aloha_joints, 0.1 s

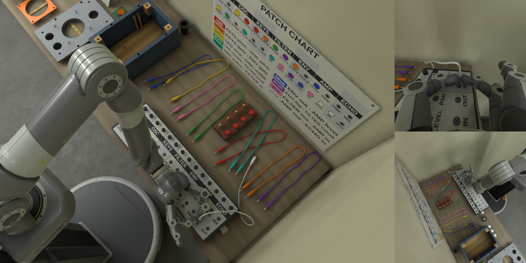R joints 2 64 -13 126 105 -75 121, 359 -366 85, -12 -96 -25, -99 12 0, 3, tips 0 -16 158, 30 94 177, 0 10 161, -30 93 177. Torso joints 878. Base. Camera 311 -425 1184, 23 22 -95, 66 -75 -2
[0.037, 1.110, -0.234, 2.197, 1.837, -1.314, 2.113, 0.02, 0.000, -0.016, 0.158, 0.030, 0.094, 0.177, 0.000, 0.010, 0.161, -0.030, 0.093, 0.177, 0.878, 0.000, 0.000, 0.000]

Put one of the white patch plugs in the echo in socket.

[0.051, 1.124, -0.225, 2.186, 1.830, -1.321, 2.120, 0.00, 0.000, -0.005, 0.151, 0.030, 0.095, 0.177, 0.000, -0.003, 0.153, -0.030, 0.094, 0.177, 0.879, 0.000, 0.000, 0.000]
